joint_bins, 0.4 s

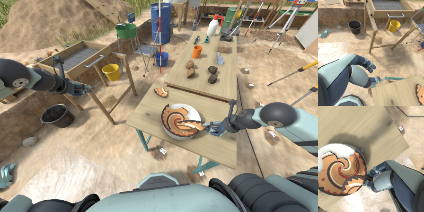R joints 127 90 68 142 77 -12 86, 361 -290 997, 44 74 -50, -24 -44 -86, 3, tips 12 28 104, 19 44 105, 5 44 104, -9 36 47. L joints 148 54 39 105 54 -8 53, 568 264 1132, 47 -63 -62, -29 -77 57, 22, tips 12 -22 104, 20 -56 105, 5 -56 105, -9 -34 55. Torso joints 765. Base. Head -6 52. Camera 143 -50 1492, 60 -4 -80, -10 -99 -3

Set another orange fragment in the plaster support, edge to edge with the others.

127 122 128 127 126 128 132 0 128 128 128 128 128 128 128 128 128 128 128 128 125 128 127 123 126 126 125 68 128 128 128 128 128 128 128 128 128 128 128 128 128 129 127 129 128 128
